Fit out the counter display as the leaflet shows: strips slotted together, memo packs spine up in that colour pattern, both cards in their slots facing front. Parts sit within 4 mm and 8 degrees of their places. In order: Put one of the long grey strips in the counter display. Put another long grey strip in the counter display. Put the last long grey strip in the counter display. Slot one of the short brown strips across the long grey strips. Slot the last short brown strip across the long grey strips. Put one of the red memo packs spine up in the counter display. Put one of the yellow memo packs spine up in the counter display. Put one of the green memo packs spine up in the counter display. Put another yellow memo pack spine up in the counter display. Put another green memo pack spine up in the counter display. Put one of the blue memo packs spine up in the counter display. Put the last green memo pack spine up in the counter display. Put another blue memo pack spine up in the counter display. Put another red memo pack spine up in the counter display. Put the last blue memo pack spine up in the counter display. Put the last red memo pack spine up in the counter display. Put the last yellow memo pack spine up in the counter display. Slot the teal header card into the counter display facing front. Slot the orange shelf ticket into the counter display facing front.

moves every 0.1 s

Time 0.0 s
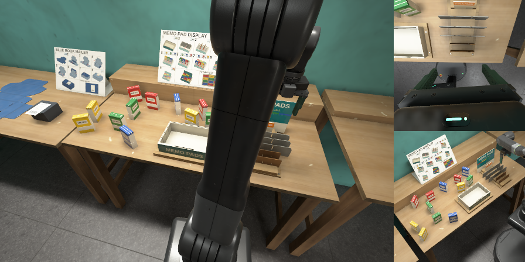C544 R568600383500600500599500487110e518512310 E508543

R499499499
B501503499
B504510498
R499500500 B508521496
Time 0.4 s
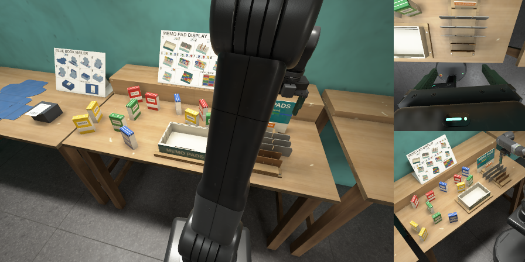C544 R568600383500600500599500487110e518512310 E508543

B512531494
B516540492
B519548491
B522554490
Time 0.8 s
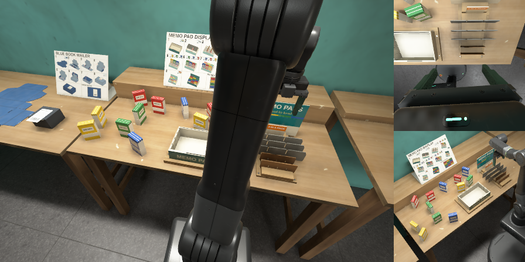C544 R568600383500600500599500487110e517512311 E508543

B524558489
B525561488
B525563488
B525562488
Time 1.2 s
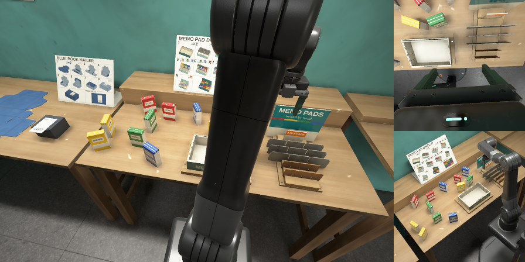C544 R568600383500600500599500487110e521512309 E508543

B524560488
B522556489
B520550490
B517542492
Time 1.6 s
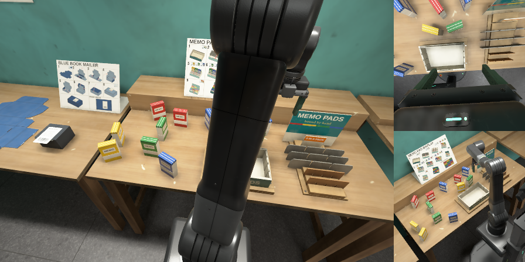C544 R568600382500600500599500487110e519512310 E508543

B514533494
B510524495
B505514497
hold
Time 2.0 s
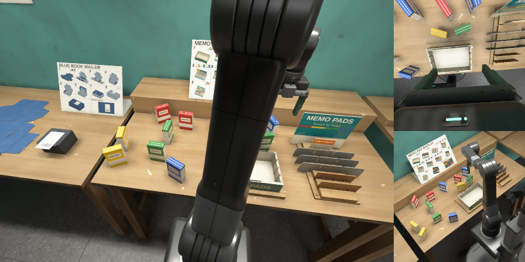C544 R568600382500600500599500487110e519512310 E508543

R501499498
hold
hold
hold
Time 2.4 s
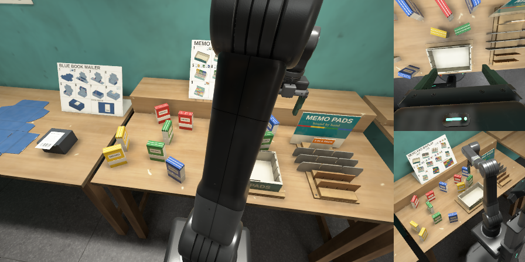C544 R568600383500600500599500487110e518512310 E508543

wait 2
E495500
E477502
E454504
E441505
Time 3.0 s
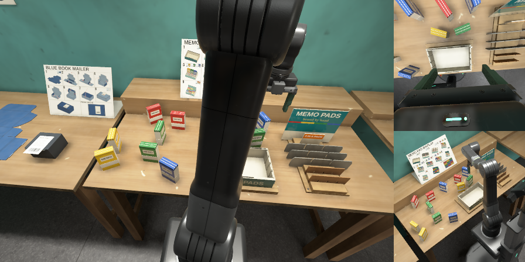C544 R556600387500600500600500494110e512512312 E504543

E450504
hold
hold
hold
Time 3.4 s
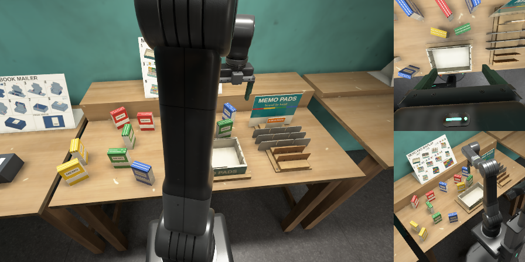C545 R529600395500600500599500511110e498512313 E494544

hold
hold
hold
R501500499500499500460
R507504500500495500460
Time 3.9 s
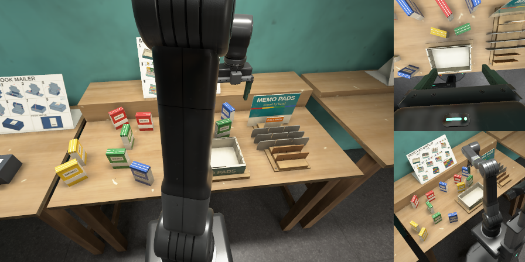C545 R529600395500600500599500513110e498512313 E494544

R515510500500491500460
R523515501500486500500
R528518501500483500500
R530519501500482500460
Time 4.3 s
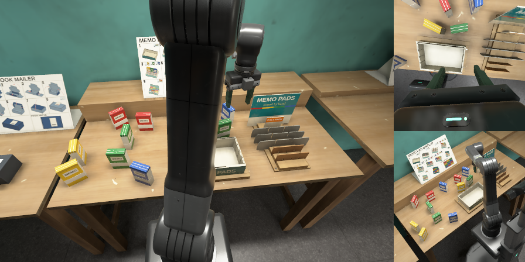C545 R539607396499600500594501534070e501513318 E494544

R529519501500481499460
R529518502501481499500
R529518502501481500500
R530519501500482500500
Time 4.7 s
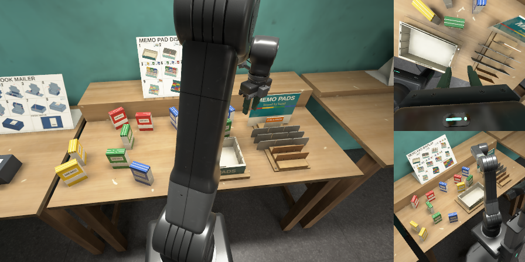C545 R552615397499600500580501559030e507516325 E494544

R530519501500482499500
R529519501500481499500
R529519501501481500500
R529519501501481500500
